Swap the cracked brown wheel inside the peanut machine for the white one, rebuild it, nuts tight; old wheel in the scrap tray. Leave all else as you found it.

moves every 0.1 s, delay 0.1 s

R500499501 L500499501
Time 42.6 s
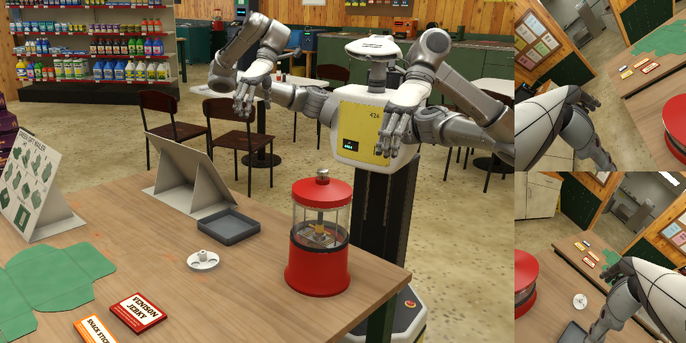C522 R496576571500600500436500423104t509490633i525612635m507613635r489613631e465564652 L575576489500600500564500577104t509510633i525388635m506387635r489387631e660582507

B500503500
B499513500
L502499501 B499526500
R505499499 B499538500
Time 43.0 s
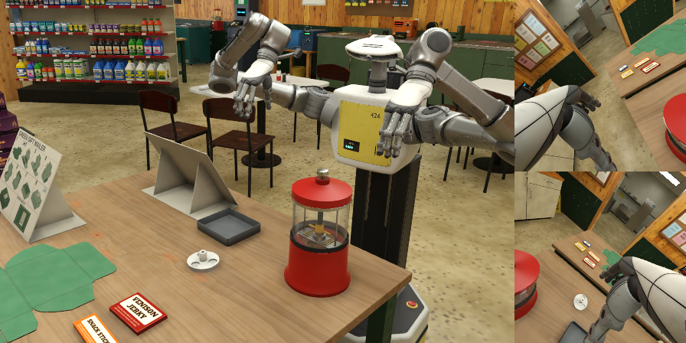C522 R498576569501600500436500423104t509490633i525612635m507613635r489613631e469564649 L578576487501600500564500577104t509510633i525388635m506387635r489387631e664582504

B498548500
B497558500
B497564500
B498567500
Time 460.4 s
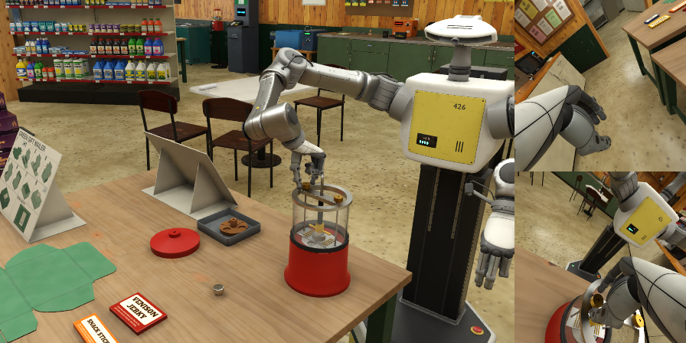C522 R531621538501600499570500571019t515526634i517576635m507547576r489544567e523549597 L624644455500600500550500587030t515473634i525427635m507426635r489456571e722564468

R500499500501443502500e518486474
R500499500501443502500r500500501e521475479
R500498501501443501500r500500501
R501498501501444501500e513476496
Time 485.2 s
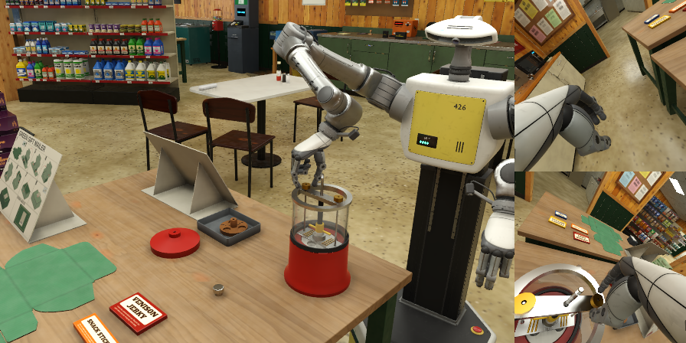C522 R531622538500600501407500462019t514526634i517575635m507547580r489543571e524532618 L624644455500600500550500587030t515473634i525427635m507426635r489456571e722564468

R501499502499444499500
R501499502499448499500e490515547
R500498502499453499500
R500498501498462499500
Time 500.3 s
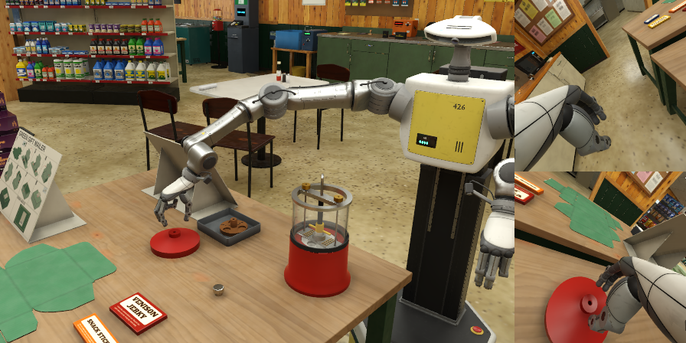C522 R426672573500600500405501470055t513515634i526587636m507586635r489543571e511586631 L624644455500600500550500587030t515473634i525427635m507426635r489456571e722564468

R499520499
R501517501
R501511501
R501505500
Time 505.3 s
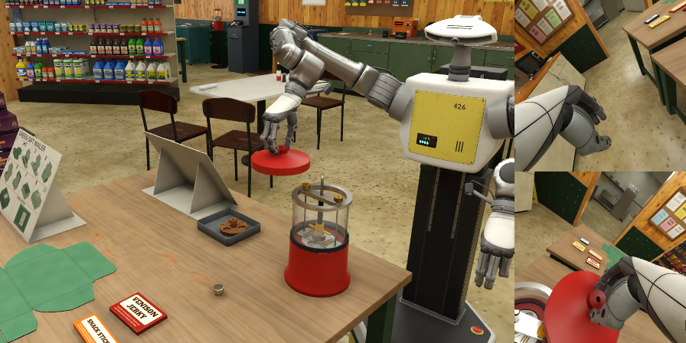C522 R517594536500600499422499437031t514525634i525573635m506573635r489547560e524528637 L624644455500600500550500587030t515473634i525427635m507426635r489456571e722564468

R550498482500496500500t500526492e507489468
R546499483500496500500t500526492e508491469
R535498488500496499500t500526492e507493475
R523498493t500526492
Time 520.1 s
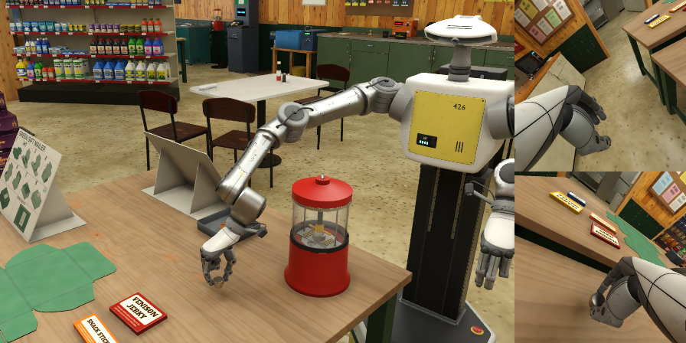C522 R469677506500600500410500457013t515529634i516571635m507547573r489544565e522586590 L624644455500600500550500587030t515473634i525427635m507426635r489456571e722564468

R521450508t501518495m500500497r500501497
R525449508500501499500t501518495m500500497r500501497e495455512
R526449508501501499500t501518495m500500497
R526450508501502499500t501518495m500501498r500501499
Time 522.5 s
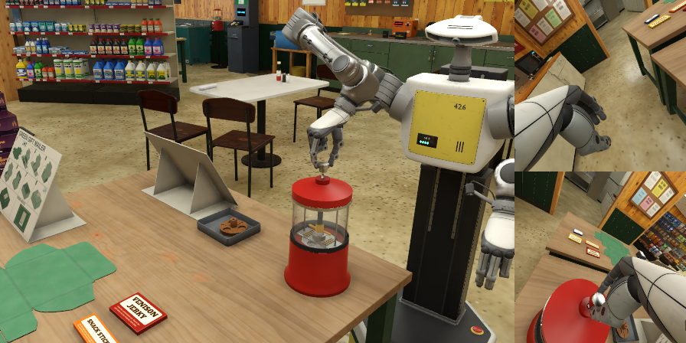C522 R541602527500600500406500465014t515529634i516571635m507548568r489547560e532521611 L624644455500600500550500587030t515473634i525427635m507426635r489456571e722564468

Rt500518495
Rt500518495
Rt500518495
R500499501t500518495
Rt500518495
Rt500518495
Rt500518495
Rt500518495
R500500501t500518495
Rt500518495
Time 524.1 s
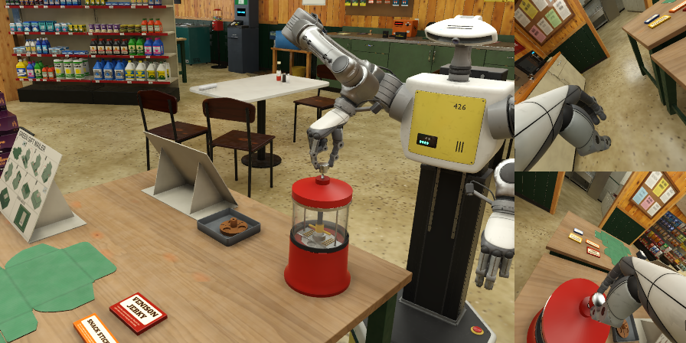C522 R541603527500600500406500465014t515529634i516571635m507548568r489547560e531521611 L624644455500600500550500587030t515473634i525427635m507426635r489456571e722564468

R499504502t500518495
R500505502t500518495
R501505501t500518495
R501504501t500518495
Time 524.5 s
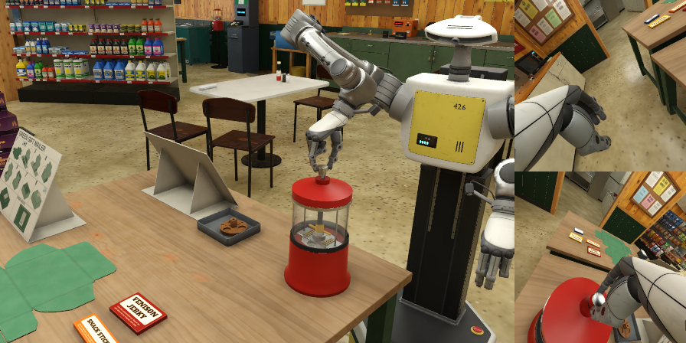C522 R541605527501600500406501465014t515529634i516571635m507548568r489547560e531522611 L624644455500600500550500587030t515473634i525427635m507426635r489456571e722564468

Rt500518495
Rt500518495
Rt500518495
Rt499518495
R500499502500503500500t499518495
R500499502500509501500t499517495
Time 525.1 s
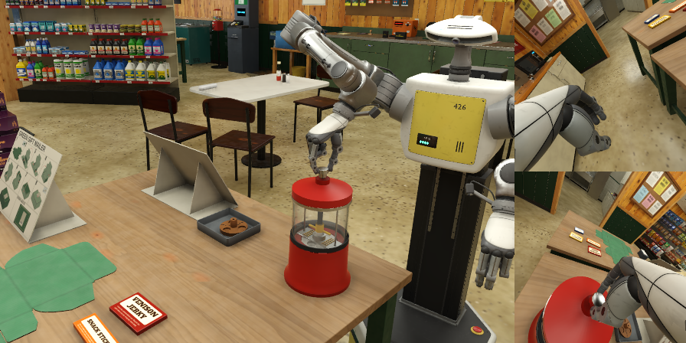C522 R541606527501600500406501466014t515529634i516571635m507548568r489547560e531522610 L624644455500600500550500587030t515473634i525427635m507426635r489456571e722564468

R500499502500521501500t499517495
R500499502500537501500t499517495i503484495
R500499502500548501500t499517495e519501457
R500499502501553501500t499517495
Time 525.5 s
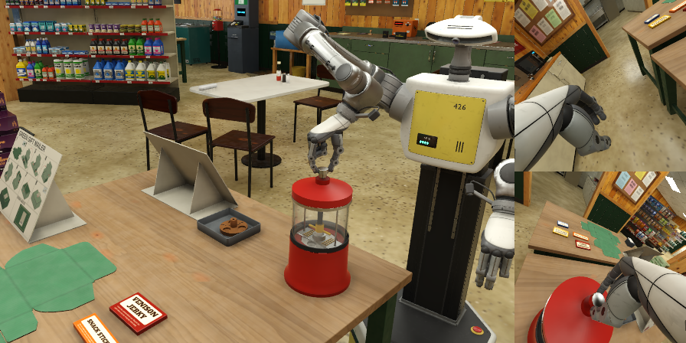C522 R541606527500600499400500503014t515529634i517571635m507548568r489547560e536522598 L624644455500600500550500587030t515473634i525427635m507426635r489456571e722564468

R500499502501553500500t499517495
R499500502500553500500t499517495
R500499502500553500500t499517495e507516472
R500500502500553500500t499517495e510510476
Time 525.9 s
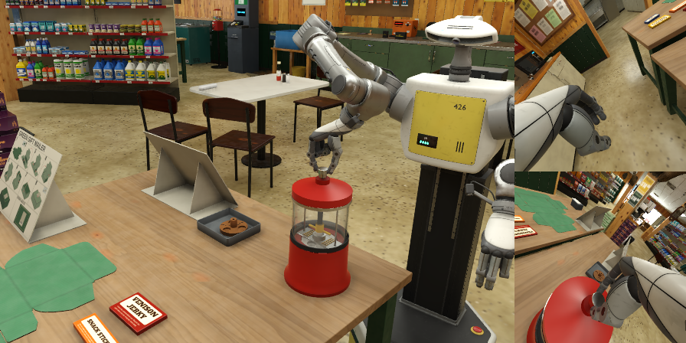C522 R541606527500600500430500571014t515529634i518570635m507548568r489547560e540527586 L624644455500600500550500587030t515473634i525427635m507426635r489456571e722564468

R500500502500553500500t499517495
R500499502500553500500t499517496e497517489
R499499502500553500500t499517495
R500499502500553500500t500517495
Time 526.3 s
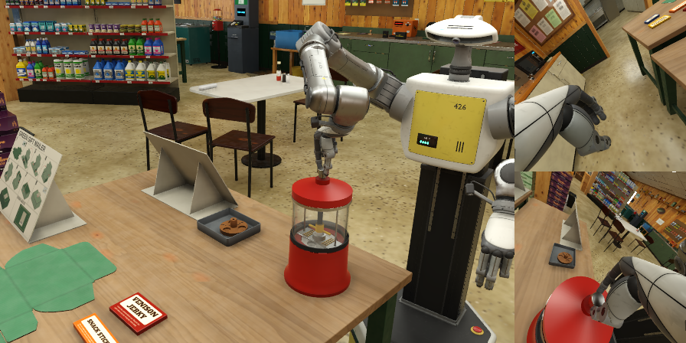C522 R541606527499600501498499600014t515529634i518571635m507548568r489547560e540532581 L624644455500600500550500587030t515473634i525427635m507426635r489456571e722564468

R500500503499553500500t500517495
R500500503499552500500t500517495
R500500503499553500500t500517495
R500500502499553499500t500517495
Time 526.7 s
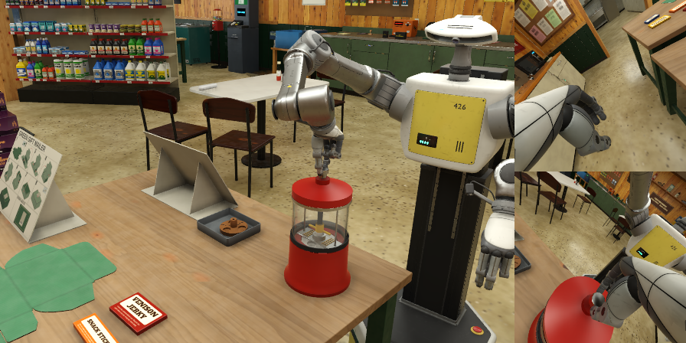C522 R541606527499600501567500575014t515529634i518570635m507548568r489547560e532537588 L624644455500600500550500587030t515473634i525427635m507426635r489456571e722564468

R500500502498553499500t500517496
R500500502498553500500t500517496e483496542
R500500502499554500500t500517496
R500500502499553500500t500517495
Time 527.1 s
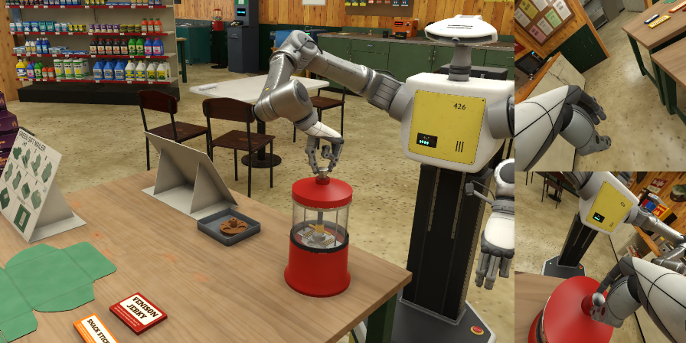C522 R541606527499600502600500508014t515529634i517570635m507548568r489547560e525535605 L624644455500600500550500587030t515473634i525427635m507426635r489456571e722564468

R500500502498553500500t500517495i501485496
R500500502498553500500t500517495e493493549
R500500502498542500500t501517495
R501499502498522500500t500516495i502484495
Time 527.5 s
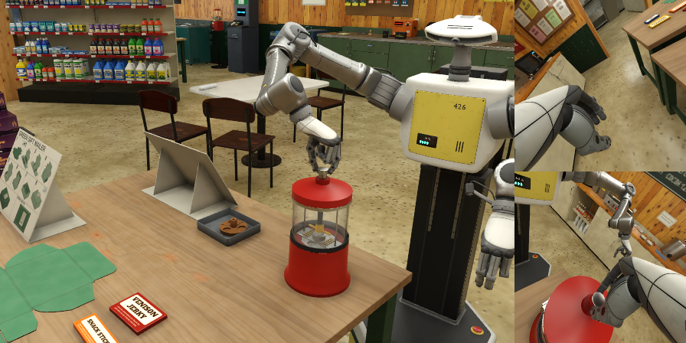C522 R541606527501600502578501438014t515530634i516571635m507548568r489547560e523531623 L624644455500600500550500587030t515473634i525427635m507426635r489456571e722564468

Rt500516496
Rt500516496i503483495
Rt501516495
R500500502499499501500t500509498i501492498
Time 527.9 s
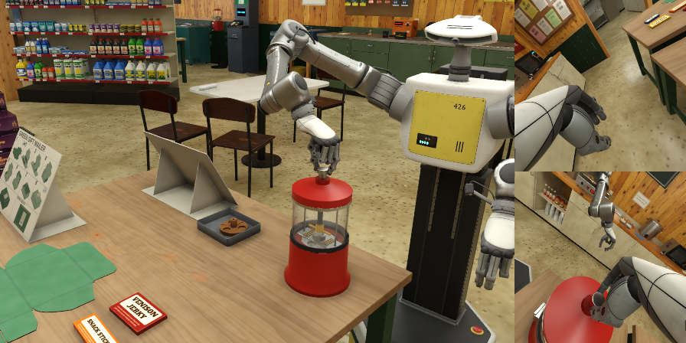C522 R541606527501600501571500430014t515529634i516571635m507548568r489547560e523530624 L624644455500600500550500587030t515473634i525427635m507426635r489456571e722564468

R500500502499497500500t500501500i499500500
R500499501500485500500t500499500
R500500501500465500500t500499500i500501500
R500500500500451500500t500499500
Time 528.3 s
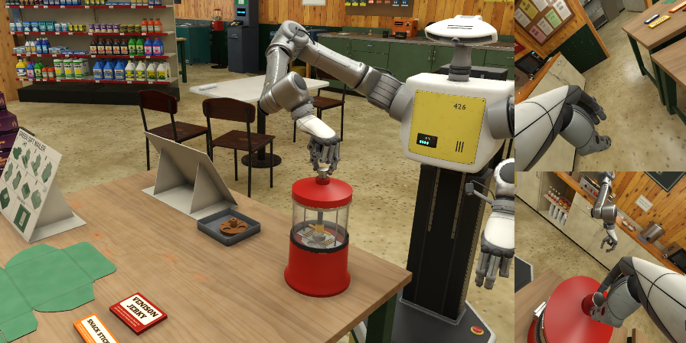C522 R541606528500600500581500441016t515528634i516573636m507548568r489547560e522533620 L624644455500600500550500587030t515473634i525427635m507426635r489456571e722564468

R500500500500446500500t500499500
R501500501501445500500t499495500i500504500m500500501
R502500502501444501500i500505500m500499506r500498505
R502499501501445501500i501504500m500498508e519508447
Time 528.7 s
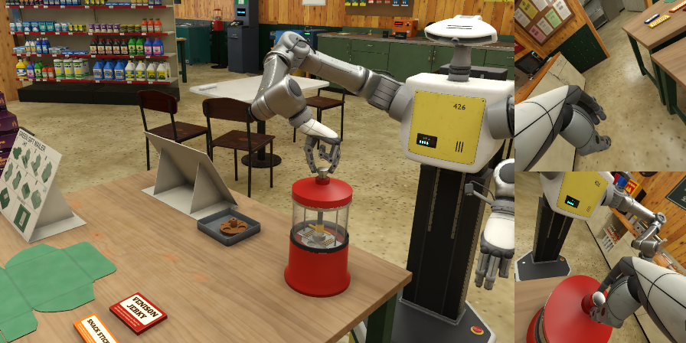C522 R541606527501600499599499513020t515526634i516576636m507548568r489547560e524540601 L624644455500600500550500587030t515473634i525427635m507426635r489456571e722564468

R501499501501445501500m500498508r500499506
R501499501501445501500i500499500m499500506r500499506
R501499501501445501500i500499500m499501504r500499505
R501499501501445501500m500501503r500498504e522491472
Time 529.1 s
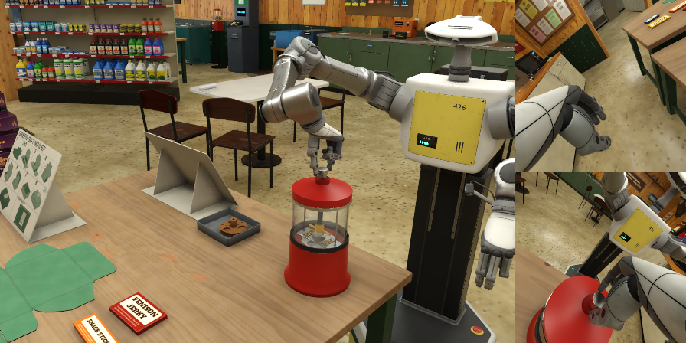C522 R541606528501600499562500579023t514523634i516578636m507546578r489545568e532540587 L624644455500600500550500587030t515473634i525427635m507426635r489456571e722564468

R501499501501445502500r500499502e525480478
R500498501501444502500m500500501e524475486
R500497501501444501500
R500498502500444501500
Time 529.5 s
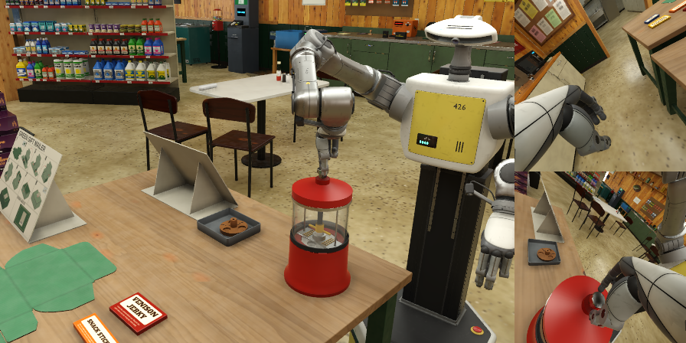C522 R541606527501600500488500599023t514523634i517578636m507547580r489543571e539531582 L624644455500600500550500587030t515473634i525427635m507426635r489456571e722564468

R500499502500445501500e506480510
R500499501500445501500
R500498501500445501500
R500498501499445501500
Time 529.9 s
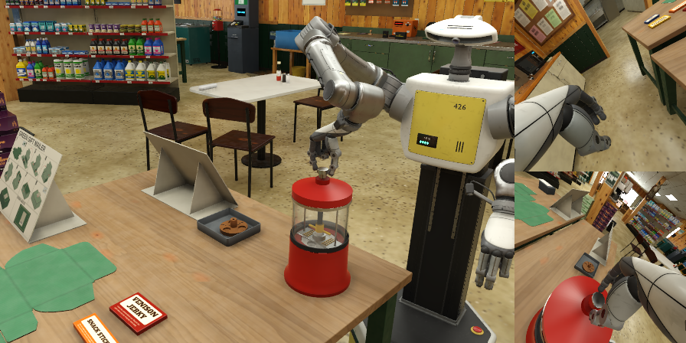C522 R541606527500600501422500562023t514523634i517578636m507547580r489543571e540524589 L624644455500600500550500587030t515473634i525427635m507426635r489456571e722564468

R500498501499445500500
R500499502500444500500
R500499502500444500500
R501499501499445500500
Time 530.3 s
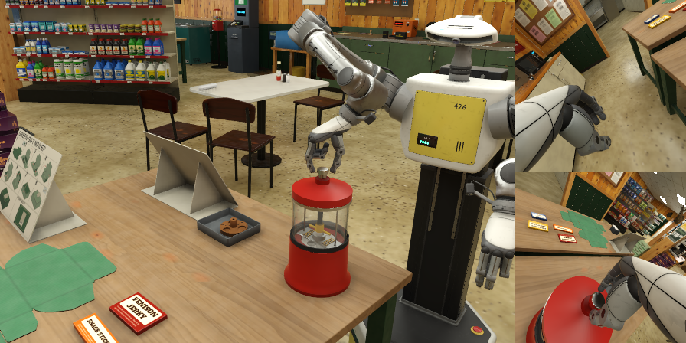C522 R541606527500600501401500489023t514523634i517578636m507547580r489543571e533522606 L624644455500600500550500587030t515473634i525427635m507426635r489456571e722564468

R501499501499445499500
R500499502499444499500e477519552
R500499502498445499500
R500499502498457499500
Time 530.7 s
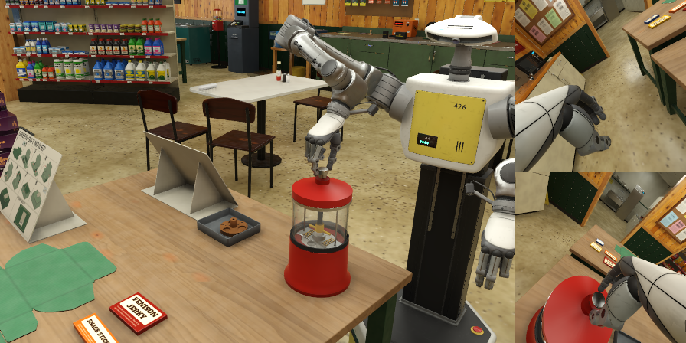C522 R541606527500600502437501422023t514523634i517578636m507547580r489543571e524529625 L624644455500600500550500587030t515473634i525427635m507426635r489456571e722564468

R500498501498477499500
R500498500498493499500
hold
hold
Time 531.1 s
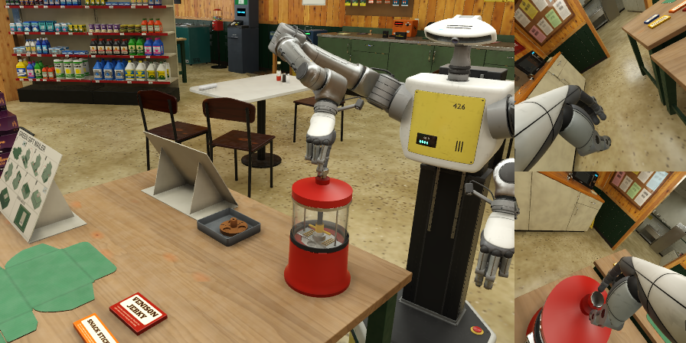C522 R540606527500600500462500407023t514523634i517578636m507547580r489543571e522532630 L624644455500600500550500587030t515473634i525427635m507426635r489456571e722564468

hold
hold
Rt501503500i500496500
Rt501504500i500495500
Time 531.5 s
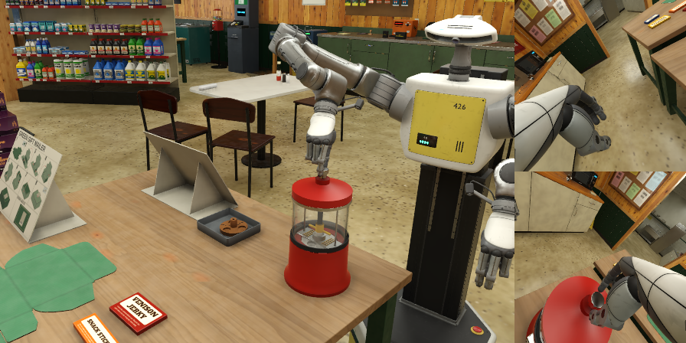C522 R541606527500600500462500407023t514523634i517578636m507547580r489543571e522532631 L624644455500600500550500587030t515473634i525427635m507426635r489456571e722564468

Rt501504500i500495500
Rt501504501i500494500
hold
Rt500499500i500498500
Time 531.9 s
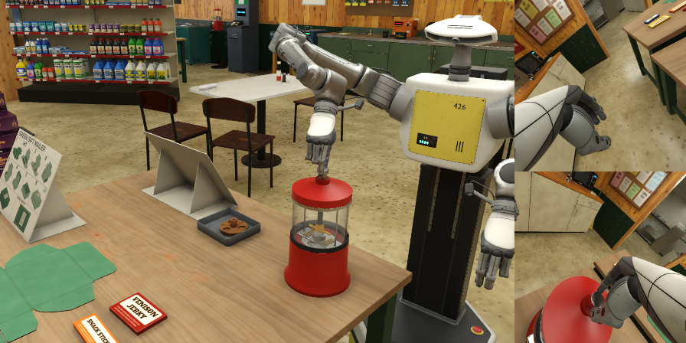C522 R541606527500600499462500407016t515527634i517572636m507547580r489543571e522532631 L624644455500600500550500587030t515473634i525427635m507426635r489456571e722564468

Rt500506498i500493498m500500499r500500499
Rt501512496i501487496m500500497r500500497
R502500502500511500500t501516496i502484495m500500496
R503500502500531500500t501516496r500500497
R503500501501547500500t501517496i503483495m500500497r500500497e518476458
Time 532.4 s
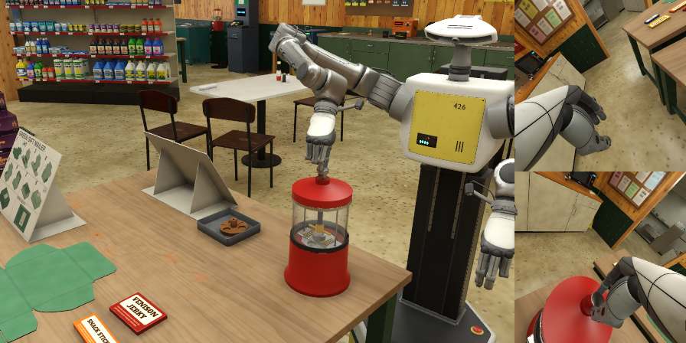C522 R541606527501600499453500412013t515529634i516571635m507547577r489543568e523530627 L624644455500600500550500587030t515473634i525427635m507426635r489456571e722564468

R502500501501554501500t501516496m500500497r500500497
R502499500501555501500t501516496m500500497r500500497
R502500500500554501500t501516496m500500497r500501497e524490444
R501500501501554501500t501516496m500500497r500501497
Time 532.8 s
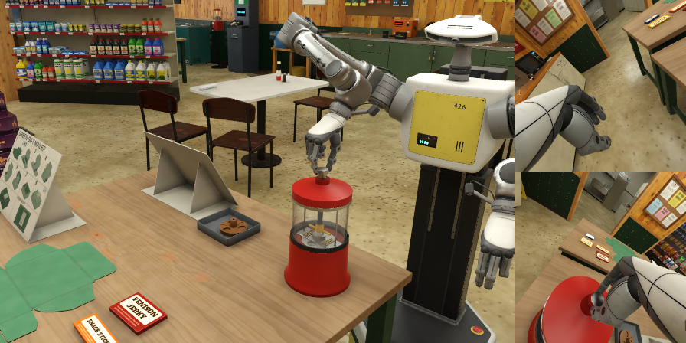C522 R541606527501600499405501467013t515530634i517571635m507547573r489544565e532523608 L624644455500600500550500587030t515473634i525427635m507426635r489456571e721564468

R501500501501555501500t501516496m500500497r500501497
R501500500501555501500t501516496m500500497r500501498
R501500501501554501500t501516496m500501498e515511460
R501500501501554500500t501516496m500501498r500502499
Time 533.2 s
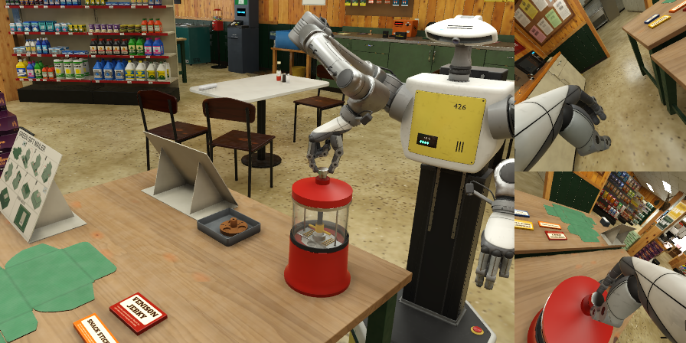C522 R541606527500600499409500542013t515529634i517571635m507547569r489545561e538524591 L624644455500600500550500587030t515473634i525427635m507426635r489456571e722564468

R501500501501554500500t501516496m500501499e512512471
R500500501500554500500t501516496m500501499e509512476
R500500501500554501500t501516496
R500500502500554500500t501516496
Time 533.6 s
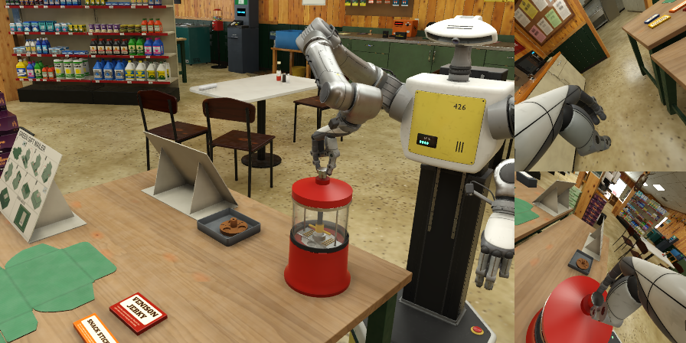C522 R541606527499600500464500593014t515530634i517571635m507549568r489547560e541529582 L624644455500600500550500587030t515473634i525427635m507426635r489456571e722564468

R499500502500554499500t501516496e489521497
R500500502499554499500t501516496
R500500502499555500500t501516495
R500500503500555500500t501516495
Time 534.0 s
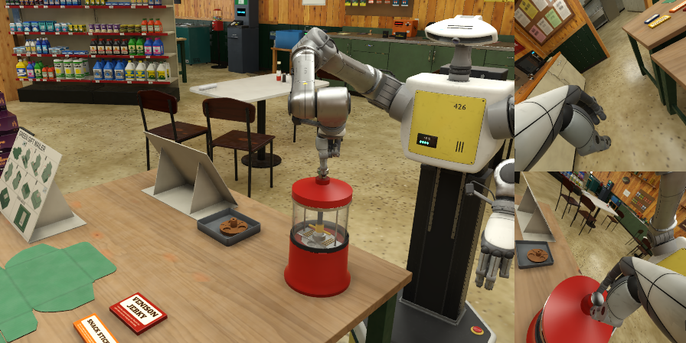C522 R541606527499600500538500593014t515529634i517570635m507549568r489547560e536536584 L624644455500600500550500587030t515473634i525427635m507426635r489456571e722564468

R499500502500554499500t501517495
R499500502499554499500t501517495
R500500503499555499500t501517495
R500500503499555499500t501517495
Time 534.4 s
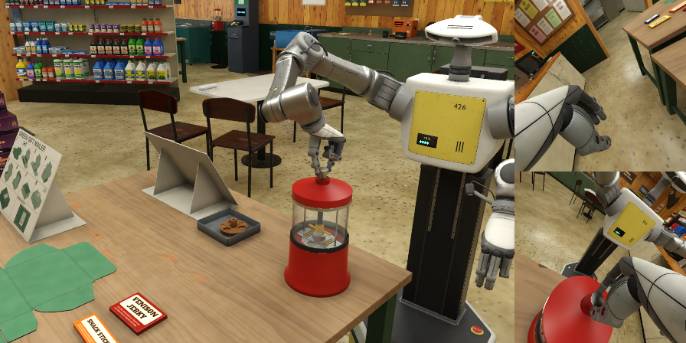C522 R541606527499600501591501541015t515528634i517570635m507549568r489547560e527537597 L624644455500600500550500587030t515473634i525427635m507426635r489456571e722564468

R500500503499555499500t501517495e486492546
R500500503499555499500t501518495
R500500503499554499500t501518495
R500500503498543499500t501518495i502485495
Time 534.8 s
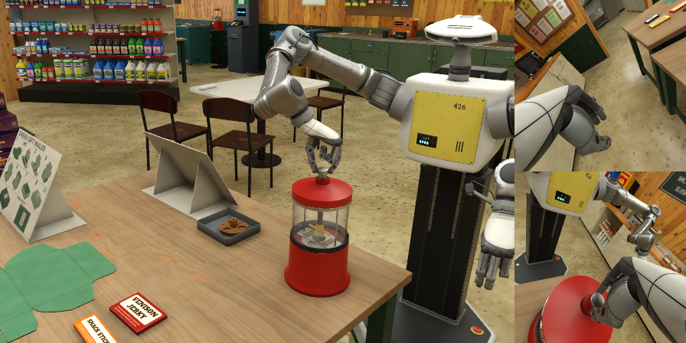C522 R541606527500600501597501475015t515528634i517569635m507549568r489547560e524533611 L624644455500600500550500587030t515473634i525427635m507426635r489456571e722564468

R501500504498523499500t501518495
R501500503t501518495
Rt501518495i502484495
R501500503500500500500t501518496
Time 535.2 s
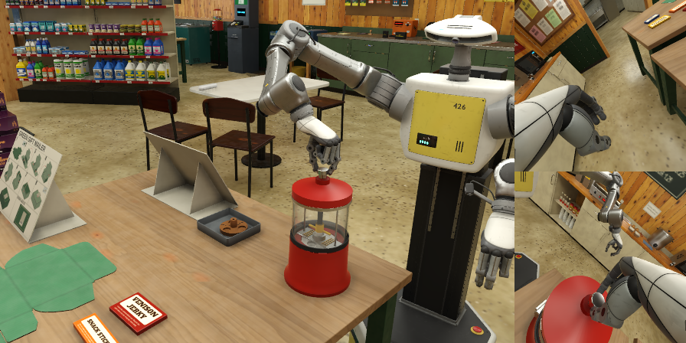C522 R541606527500600500580500440015t515528634i517570635m507549568r489547560e523531621 L624644455500600500550500587030t515473634i525427635m507426635r489456571e722564468

R501499502t501518495
Rt501517495
Rt501517495
Rt501517495
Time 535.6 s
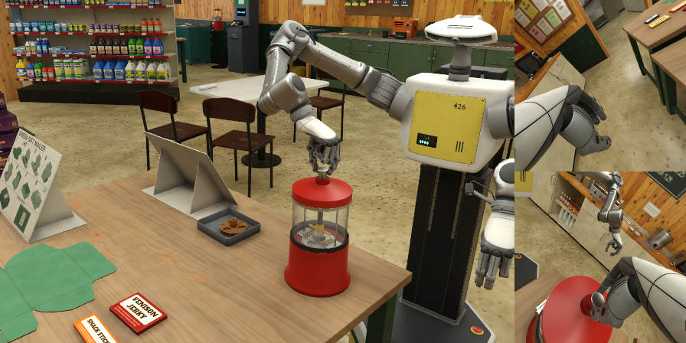C522 R541606527500600500580500440015t515529634i516570635m507549568r489547560e523531621 L624644455500600500550500587030t515473634i525427635m507426635r489456571e722564468

R501499501t501517496
Rt501517496
Rt501517495
Rt501518495
Rt501512497i502489497
R501500503500498500500t500504499i500497499
R501500503500492500500t500499500i500501500
R501500503500474500500
R501500502500457500500t500499500
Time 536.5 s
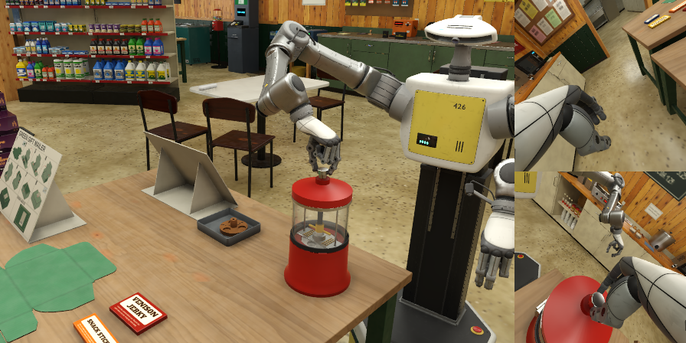C522 R541606527500600500585500447017t515527634i516572635m507549568r489547560e523532618 L624644455500600500550500587030t515473634i525427635m507426635r489456571e722564468

R501500501501448500500t500499500i501500500
R501500500501446500500t499496500i500503500e511513446
R501499500501446500500t499495500i500506500m500499504r500498503
R501499501501446501500t499497500m500499506r500497507
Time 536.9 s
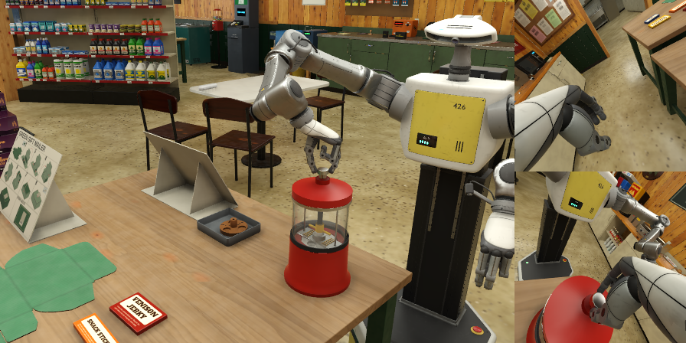C522 R541607527501600499599499516020t514525634i517574635m507549568r489547560e526538600 L624644455500600500550500587030t515473634i525427635m507426635r489456571e721564468

R501499502501446501500m500500506r500497507
R501499501501446501500m500500507r500499506e522501460
R501499501501447501500m500500506r500500504
R500499501501446502500m500499505r500500503
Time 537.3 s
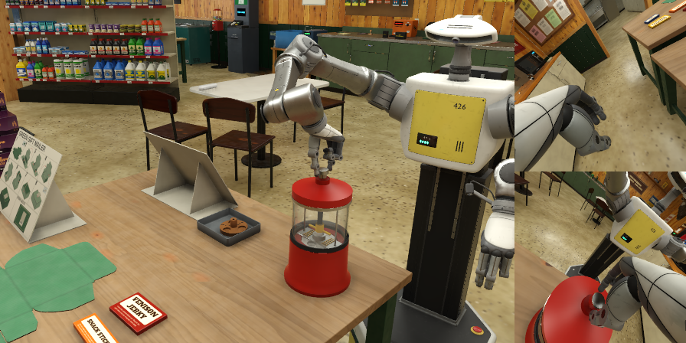C522 R541607527501600500561500580024t514523634i516578635m507548576r489543569e533538586 L624644455500600500550500587030t515473634i525427635m507426635r489456571e722564468

R500499501501446501500m500500502e520489481
R500498501501446501500m500500502r500500501
R500498501500446501500e519476495
R500498501500446501500e517473501
